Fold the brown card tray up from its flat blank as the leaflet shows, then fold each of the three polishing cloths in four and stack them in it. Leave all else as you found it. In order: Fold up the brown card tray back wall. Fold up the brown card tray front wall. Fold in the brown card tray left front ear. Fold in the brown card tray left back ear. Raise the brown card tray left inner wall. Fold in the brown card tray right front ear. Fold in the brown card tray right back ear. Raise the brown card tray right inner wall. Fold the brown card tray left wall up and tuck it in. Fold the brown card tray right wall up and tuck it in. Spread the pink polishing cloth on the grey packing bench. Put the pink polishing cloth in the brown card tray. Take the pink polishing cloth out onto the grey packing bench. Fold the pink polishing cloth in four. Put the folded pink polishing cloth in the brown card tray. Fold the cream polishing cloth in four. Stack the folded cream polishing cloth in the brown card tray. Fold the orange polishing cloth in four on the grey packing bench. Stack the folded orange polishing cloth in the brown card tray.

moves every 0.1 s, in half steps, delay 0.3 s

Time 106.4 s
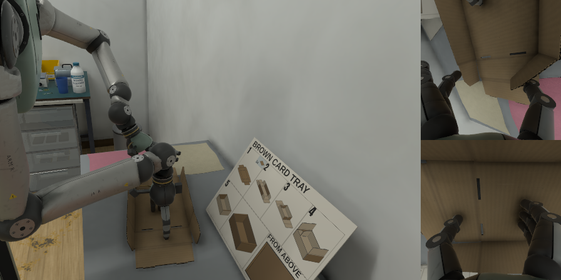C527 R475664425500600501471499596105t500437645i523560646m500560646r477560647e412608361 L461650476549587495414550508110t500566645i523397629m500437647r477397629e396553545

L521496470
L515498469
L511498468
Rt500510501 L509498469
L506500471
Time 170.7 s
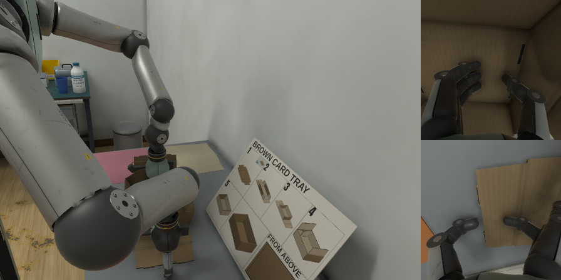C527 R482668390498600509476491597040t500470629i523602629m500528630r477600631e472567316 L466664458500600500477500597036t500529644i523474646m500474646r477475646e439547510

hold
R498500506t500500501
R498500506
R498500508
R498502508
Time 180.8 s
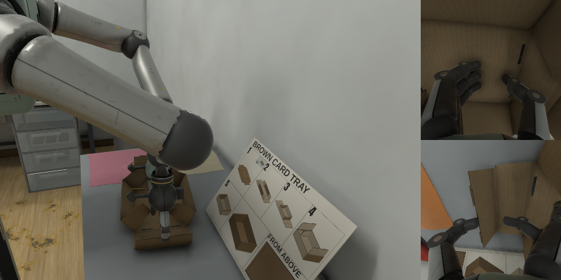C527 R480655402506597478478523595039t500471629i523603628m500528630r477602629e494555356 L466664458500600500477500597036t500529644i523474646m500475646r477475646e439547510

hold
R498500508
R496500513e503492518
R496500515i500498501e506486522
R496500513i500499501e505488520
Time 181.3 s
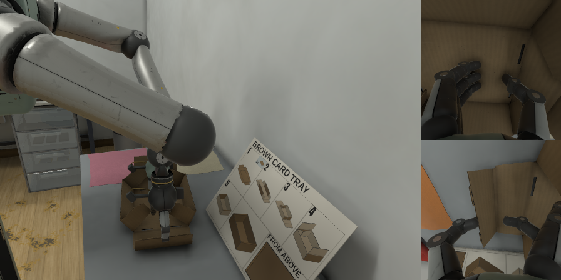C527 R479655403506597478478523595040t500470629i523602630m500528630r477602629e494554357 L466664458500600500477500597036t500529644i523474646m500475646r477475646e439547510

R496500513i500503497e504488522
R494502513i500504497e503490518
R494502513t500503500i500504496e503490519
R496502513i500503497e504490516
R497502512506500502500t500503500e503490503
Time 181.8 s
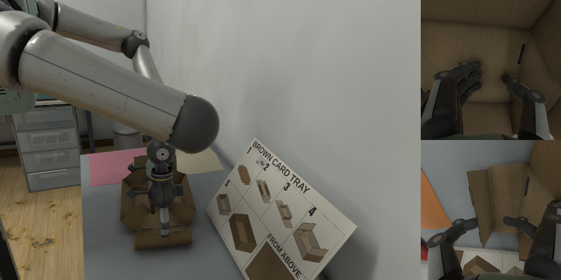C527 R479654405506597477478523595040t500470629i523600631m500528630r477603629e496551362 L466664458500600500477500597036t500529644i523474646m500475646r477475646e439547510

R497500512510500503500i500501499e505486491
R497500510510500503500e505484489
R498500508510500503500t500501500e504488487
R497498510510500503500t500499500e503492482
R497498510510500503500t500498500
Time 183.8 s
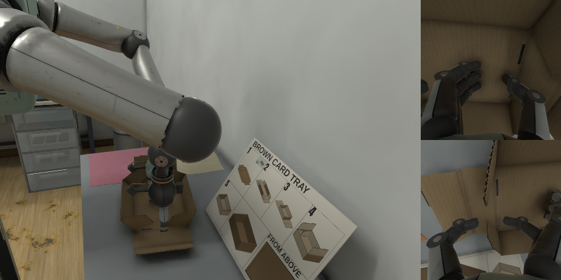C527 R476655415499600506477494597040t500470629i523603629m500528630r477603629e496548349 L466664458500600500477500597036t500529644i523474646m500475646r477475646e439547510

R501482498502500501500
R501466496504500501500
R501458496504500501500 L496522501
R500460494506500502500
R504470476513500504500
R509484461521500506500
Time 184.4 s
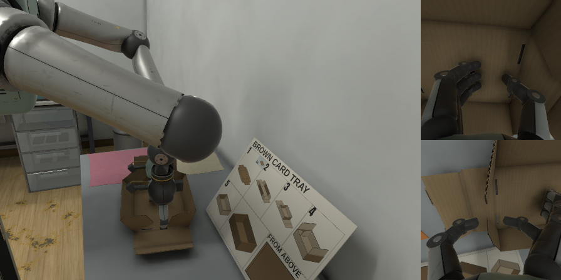C527 R476650415498600508477492597040t500470629i523603629m500528630r477603629e496545345 L466664458500600500477500597036t500529644i523474646m500475646r477475646e439547510

R511488451525500507500
R511490451525500507500
R511496451525500507500
R512502449526500505500
R514506448526502505500
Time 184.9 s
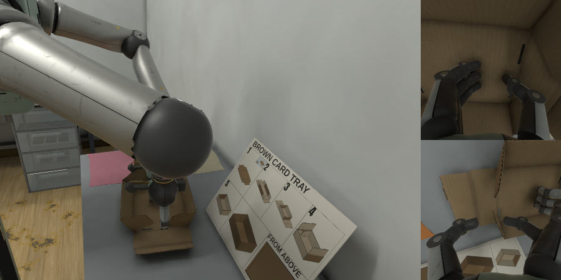C527 R478644406494597524477476594040t500470629i523603629m500528630r477603629e488541320 L466664458500600500477500597036t500529644i523474646m500475646r477475646e439547510

R513506446525502507500
R513506447525500507500
R513506452524500504500
R508504471514500502500
R503500490
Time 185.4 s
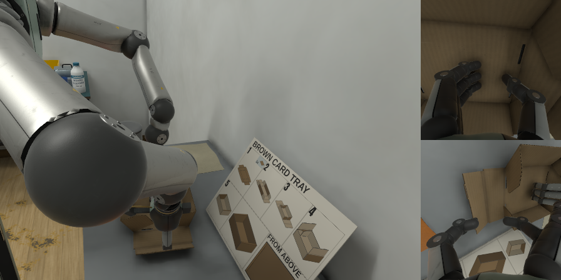C527 R482644392489588546480453586040t500470629i523603629m500528630r477603629e472537299 L466664458500600500477500597036t500529644i523474646m500475646r477475646e439547510

R499498502
hold
hold
Rt500495506i500496504m500506506r500496504
Rt500483514i500487510m500520514r500487510
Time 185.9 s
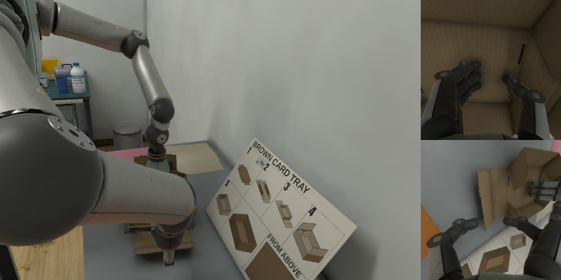C527 R483645387488584553481446582040t500470629i523603629m500528630r477603629e469535296 L466664458500600500477500597036t500529644i523474646m500475646r477475646e439547510

Rt500467516i500477515m500535516r500478514
Rt500461511i500475514m500539510r500476514
Rt500471504i500482509m500527503r500482509
Rt500482500
Rt500492499i500496502m500504500
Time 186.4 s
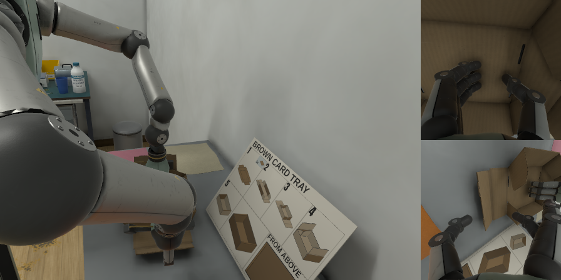C527 R483645387488584553481446582112t500437646i523580644m500567647r477581643e469535296 L466664458500600500477500597036t500529644i523474646m500475646r477475646e439547510

Rt500496499m500501500
Rt500501499i500497500m500498500r500497500
R499502502t500505499i500494500m500494500r500494500
R499504504t500509500i500491500m500491500r500491500
R498506506t500510500i500490500m500490500r500490500
R498506506t500510500i500489500m500489500r500490500
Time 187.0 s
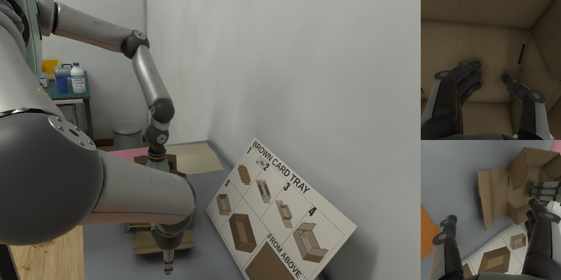C527 R483645387488584553481446582126t500426645i523573646m500573647r477573647e469535296 L466664458500600500477500597036t500529644i523474646m500475646r477475646e439547510

R498506506t500508500i500489500m500489500r500490500
R498506506t500506500i500489500m500489500r500489500
R496508505t500506500i500489500m500489500r500488500
R496508505t500506500i500488500m500489500r500488500
R498508508t500507500i500488500m500489500r500488500
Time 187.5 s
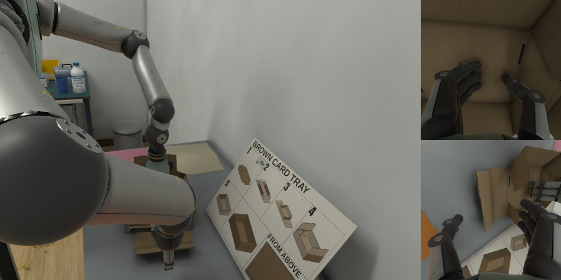C527 R483647388488584553481446582097t500440645i523555647m500555647r477556647e470537297 L466664458500600500477500597036t500529644i523474646m500475646r477475646e439547510

R498508508t500508499i500488500m500489500r500488500
R498508508t500509499i500495500m500495500r500495500
R498508508t500510500i500495500m500495500r500495500
R498508508t500510500e511502511
R498508508t500501500i500499500m500499500r500499500
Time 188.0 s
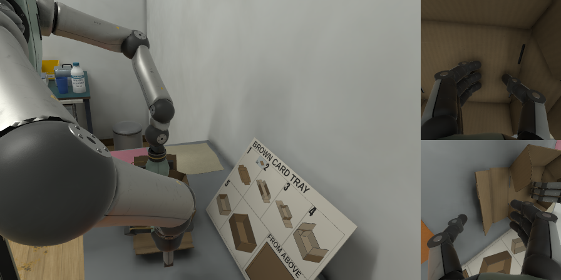C527 R482649389488584553481446582075t500448645i523540647m500541647r477540647e471538298 L466664458500600500477500597036t500529644i523474646m500475646r477475646e439547510

R500508506500500500500t500504500i500496500m500496500r500496500
R498510506t500501500i500499500m500499500r500499500
R498510508t500505500
R497508510t500505500i500501500
R496508507t500501500
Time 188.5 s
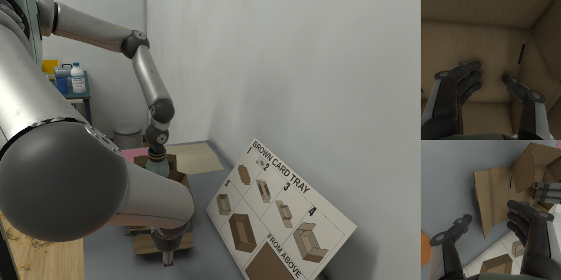C527 R482652391488584553481446582064t500455645i523537647m500537647r477537647e473539300 L466664458500600500477500597036t500529644i523474646m500475646r477475646e439547510

R496510507t500508499i500496499m500496499r500496499
R498512508t500502500i500501500m500500499r500501500
R497510510i500501500r500501500
R497510510m500502500
R498510508
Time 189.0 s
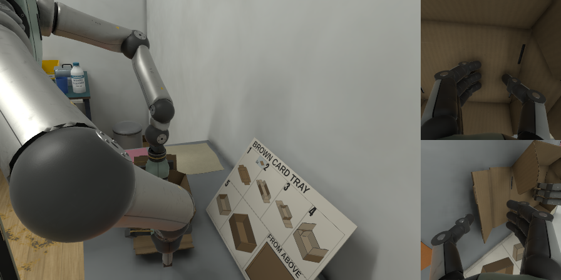C527 R482655393488584553481446582057t500461645i523535646m500536647r477535646e474541302 L466664458500600500477500597036t500529644i523474646m500475646r477475646e439547510

R498510508
R498510508
R498506506
hold
hold
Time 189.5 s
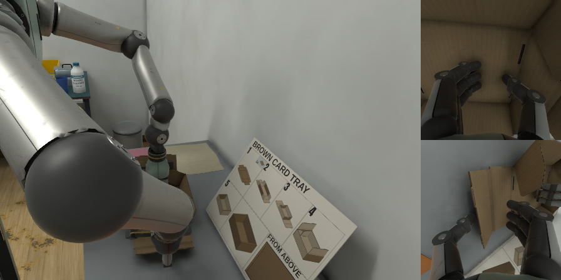C527 R481658395488584553481445582058t500461645i523537646m500537646r477537646e476544305 L466664458500600500477500597036t500529644i523474646m500475646r477475646e439547510

Rt500502500i500498500m500499500r500498500
Rt500505500i500495500m500495500r500495500
hold
Rt500505500i500495500m500495500r500495500
Rt500505500i500495500m500495500r500495500
Rt500505500i500495500m500495500r500495500
Rt500505500i500495500m500495500r500495500
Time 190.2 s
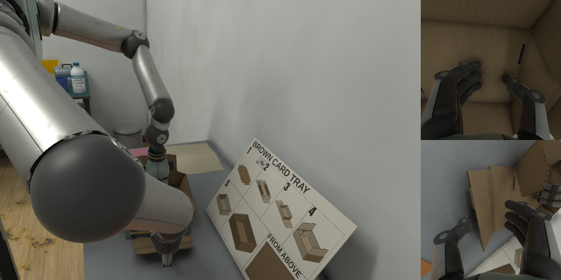C527 R481658395488584553481445582049t500466645i523532647m500532646r477532647e476544305 L466664458500600500477500597036t500529644i523474646m500475646r477475646e439547510

Rt500505500i500495500m500495500r500495500
Rt500506500i500495500m500496500r500495500
Rt500506500i500495500m500496500r500495500
Rt500506500i500495500m500496500r500495500
Rt500506500i500495500m500496500r500495500
Rt500503500i500495500m500496500r500495500
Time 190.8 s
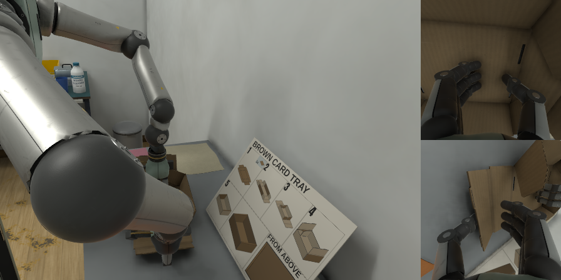C527 R481658395488584553481446582035t500473645i523525647m500525646r477525647e476544305 L466664458500600500477500597036t500529644i523474646m500475646r477475646e439547510

Rt500500499i500495500m500496500r500495500
Ri500495500m500496500r500495500
Ri500495500m500496500r500495500
Rt500499500i500495500m500496500r500495500
Ri500495500m500496500r500495500
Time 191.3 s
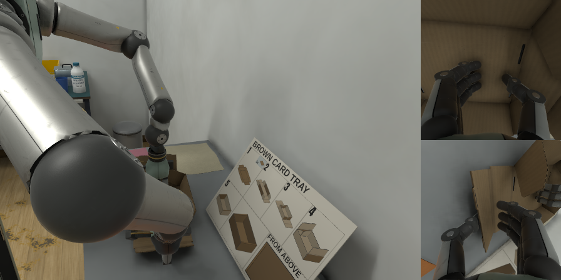C527 R481658395488584553481446582025t500477645i523518647m500520646r477518647e476544305 L466664458500600500477500597036t500529644i523474646m500475646r477475646e439547510

Ri500495500m500496500r500495500
Ri500495500m500496500r500495500
Ri500495500m500496500r500495500
Ri500495500m500496500r500495500
Ri500495500m500496500r500495500
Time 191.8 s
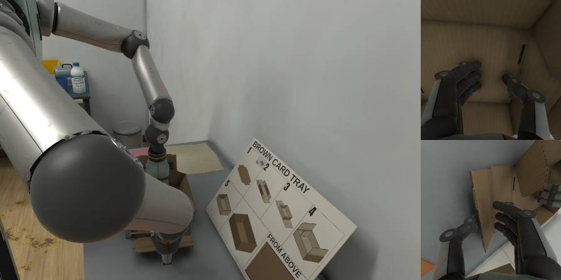C527 R481658395488584553481445582020t500476645i523510647m500514646r477510647e476544305 L466664458500600500477500597036t500529644i523474646m500475646r477475646e439547510

Rm500496500
Rm500496500
Rm500496500
Rm500498500
Rt500506499i500497499m500499499r500497499
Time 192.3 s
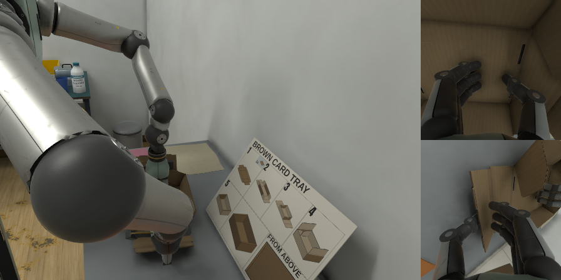C527 R481658395488584553481445582015t500476645i523505647m500509646r477505647e476544305 L466664458500600500477500597036t500529644i523474646m500475646r477475646e439547510

Rt500501500i500500499m500499500r500500499
Rt500504500i500501500m500498500r500501500
Rt500505498i500498499m500498499r500498499
Rt500513495i500493497m500494497r500493497
Rt500519492i500489495m500491495r500489495
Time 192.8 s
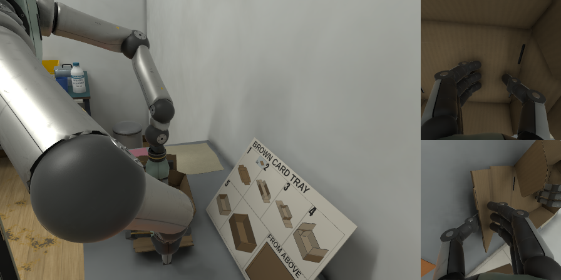C527 R481658395488584553481446582010t500478645i523503646m500506646r477503646e476544305 L466664458500600500477500597036t500529644i523474646m500475646r477475646e439547510

Ri500491496
Ri500490496m500494498r500491496
Rt500514494r500490496
hold
Rt500515494
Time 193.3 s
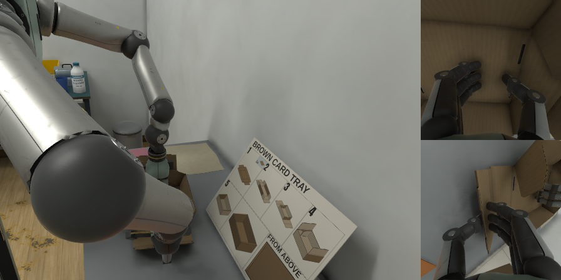C527 R481658395488584553481445581000t500484643i523500645m500501644r477500645e476544305 L466664458500600500477500597036t500529644i523474646m500475646r477475646e439547510

hold
hold
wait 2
R499494502498500501500
R499490504494500500500
R498486508490500497500
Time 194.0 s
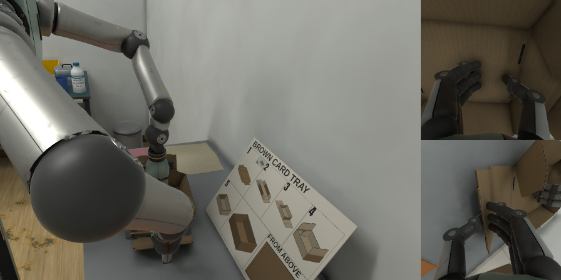C527 R481658395488584553481445581000t500484643i523500646m500500644r477500646e476544305 L466664458500600500477500597036t500529644i523474646m500475646r477475646e439547510

R497482510488498497500t500516493i500489495m500493497r500489495
R497478512488498499500
R496476513487500496500
R496476515485500496500
R495474519485500496500
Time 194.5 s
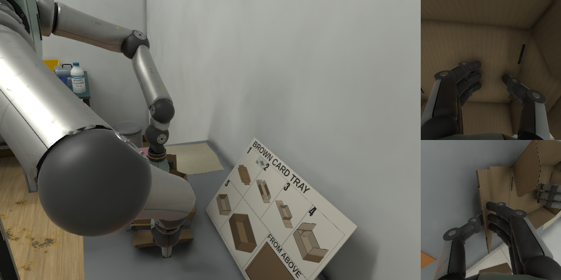C527 R481654397488588545479453586000t500484643i523500646m500500645r477500646e478542306 L466664458500600500477500597036t500529644i523474646m500475646r477475646e439547510

R494474521482500497500
R492474523482500497500
R494476523483500495500
R493476525483500495500
R493476527485500496500
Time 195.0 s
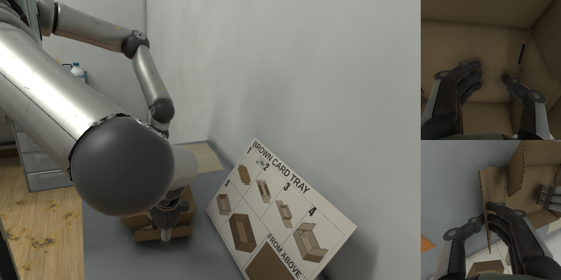C527 R480648402491594533478466591000t500484643i523500646m500500645r477500646e483542313 L466664458500600500477500597036t500529644i523474646m500475646r477475646e439547510

R492480529484500498500
R492482529482500497500e536492572
R492484529483500495500
R491486531483500495500
R491488533483500495500t500515494i500488494r500489494
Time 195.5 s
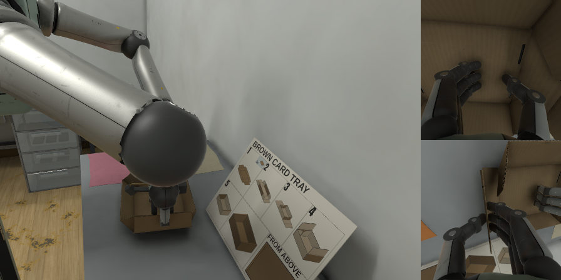C527 R478643408495598519477480595000t500485643i523500646m500500645r477500646e492541328 L466664458500600500477500597036t500529644i523474646m500475646r477475646e439547510

R490488535483500495500
R490490535484500498500
R491494533484500498500e512492582
R491496531485500496500e510486584
R492498529487498496500e505486578
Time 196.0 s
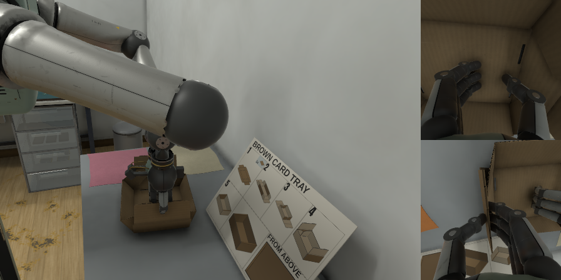C527 R476640417499600502477497597000t500485643i523500646m500500645r477500646e498541349 L466664458500600500477500597036t500529644i523474646m500475646r477475646e439547510

R493500527488500497500e502486569
R494500523490500497500e499484562
R493500519492500498500e497490549
Re498494529
R497500503498500499500
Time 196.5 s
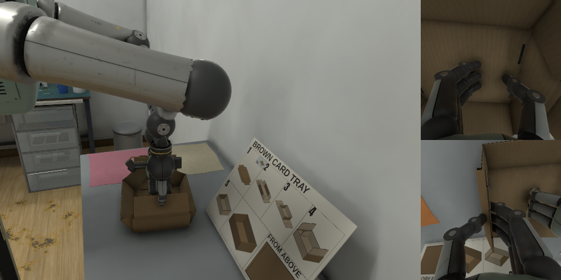C527 R475640423502600492477509597000t500485643i523500646m500501645r477500646e500537369 L466664458500600500477500597036t500529644i523474646m500475646r477475646e439547510

hold
hold
Rt500514495i500487493m500492496r500488494
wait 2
R496500507e500496508
R496502515502500501500e500490516
R495504519e499488520
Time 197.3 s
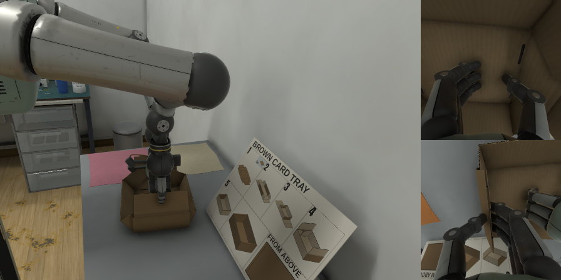C527 R474640424502599489477511597000t500485643i523500646m500500645r477500646e499536373 L466664458500600500477500597036t500529644i523474646m500475646r477475646e439547510

R493504519e498488522
hold
R497500503
R501496488
R505494474506500502500
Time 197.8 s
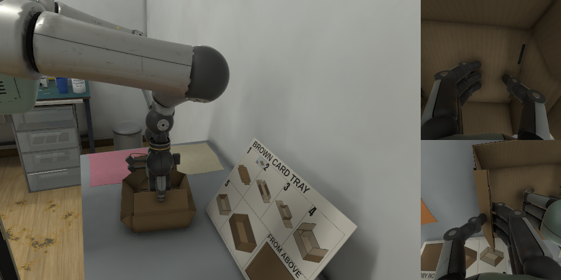C527 R473641428503599490477511597000t500485643i523500647m500501645r477500647e499533378 L466664458500600500477500597036t500529644i523474646m500475646r477475646e439547510

R509496461510500503500
R511498453513500504500
R510502451515500504500
R509506453517500505500e495512391
R510508455517500505500e488514395
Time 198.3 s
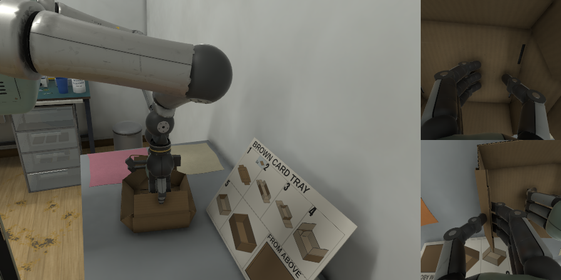C527 R475640420501600496477504597000t500485643i523500647m500500645r477500647e500532365 L466664458500600500477500597036t500529644i523474646m500475646r477475646e439547510

R509512461515500504500t500510496i500490494m500494497r500491495e485508411
R507514469512500503500t500504498i500497498m500498499r500497498
R504510476510500503500t500500499i500501500m500501500r500501500
R501506488t500500499
Rt500499500i500501500m500502500r500501500
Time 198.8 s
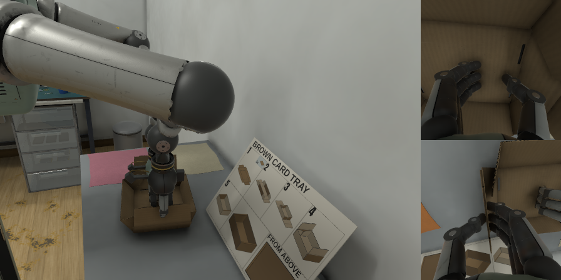C527 R478643409498599510477490597000t500484644i523499646m500500645r477499646e498534340 L466664458500600500477500597036t500529644i523474646m500475646r477475646e439547510

Ri500501500r500501500
Rt500498500i500503500m500503500r500503500
Rt500493501i500509500m500510501r500509500
R500498500t500496501i500505500m500507501r500506500
R500490500t500494501i500509500m500510501r500509500
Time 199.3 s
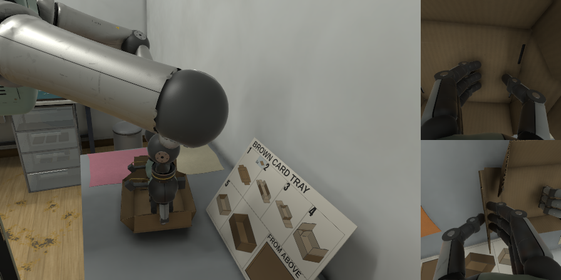C527 R478644408497599512477487596002t500482644i523501647m500502645r477501647e496535336 L466664458500600500477500597036t500529644i523474646m500475646r477475646e439547510

R500480500t500493501i500513500m500511501r500513500
R501468498t500490500i500516500m500513500r500515500
R501458496t500488500i500516500m500514500r500516500
R502448494t500487500i500514500m500514500r500514500
R500450494t500487500i500513500m500513500r500513500
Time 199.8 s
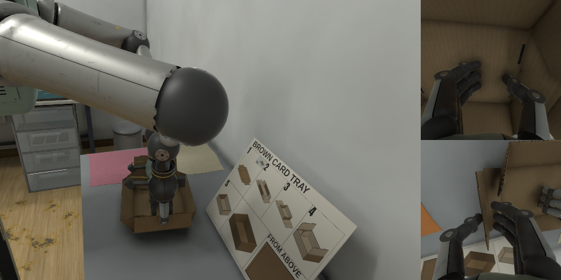C527 R478641407497599512477487597022t500475645i523514646m500515646r477514646e496533335 L466664458500600500477500597036t500529644i523474646m500475646r477475646e439547510

R501468498t500487500i500512500m500513500r500512500
R502488501t500490500i500509500r500510500
Rt500494500i500506500r500506500
Rt500498500
Rt500501500
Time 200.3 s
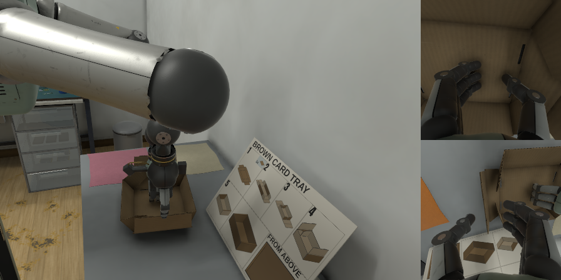C527 R479630406497599513477487596058t500458645i523534647m500534646r477533646e496528332 L466664458500600500477500597036t500529644i523474646m500475646r477475646e439547510

R498500501t500502500
Rt500503500
Rt500503500
Rt500499501i500504501m500504501r500504501
Rt500483500i500520501m500521501r500520501
Rt500460493i500538496m500538496r500538496
Rt500447483i500550488m500551488r500550488
Rt500454480i500545483m500546482r500545483
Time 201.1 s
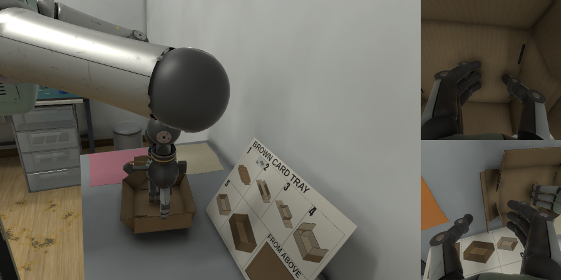C527 R479630406497599512477487597071t500454646i523543648m500542647r477543648e496528332 L466664458500600500477500597036t500529644i523474646m500475646r477475646e439547510

Rt500471483i500530484m500531484r500531484
Rt500488491i500516489r500516489
Rt500493494
Rt500494495
Rt500496496m500501499
